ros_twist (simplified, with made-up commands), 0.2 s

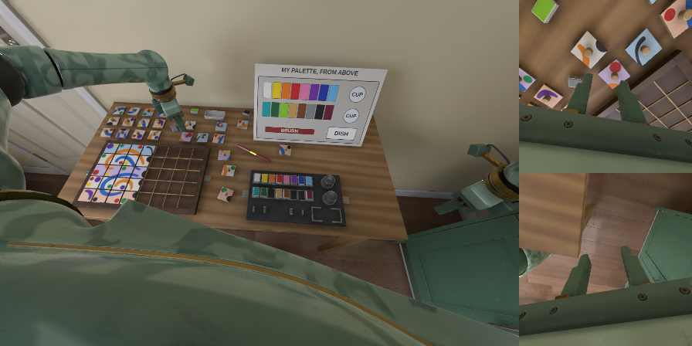R 420 -397 106, 0 -1 -100, 64 -77 1, 44. L 480 438 61, 0 0 -100, -69 -72 0, 37. Base. Camera 118 20 582, 44 15 -88, 31 -95 0

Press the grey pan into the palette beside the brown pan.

right_twist: {linear: {x: 0.000, y: 0.000, z: 0.000}, angular: {x: 0.00, y: 0.00, z: 0.00}}
right_gripper: {position: 0.044}
left_twist: {linear: {x: 0.027, y: 0.187, z: -0.032}, angular: {x: 0.02, y: 0.04, z: 0.25}}
left_gripper: {position: 0.037}
cmd_vel: {linear: {x: 0.000, y: 0.000}, angular: {z: 0.00}}
